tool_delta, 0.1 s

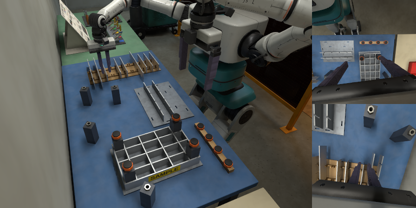R -267 601 993, 1 100 0, -93 0 -36, 24. L 126 388 607, 0 100 0, 48 0 -88, 128. Base. Camera 687, 0 64 76, 100 0 0

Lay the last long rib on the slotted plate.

R459535500499500500500 L500500500 B500500500
